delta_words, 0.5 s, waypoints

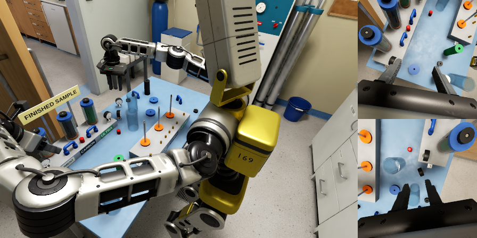R -271 500 780, 0 99 -10, -100 1 6, 36. L -391 493 388, 15 88 45, 95 0 -31, 72. Base. Camera 717, 5 66 75, 100 -8 0

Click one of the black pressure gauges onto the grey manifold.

R left 10 down 141 away 6 tipaway 6 ccw 10 tipleft 1 L right 0 B500500500
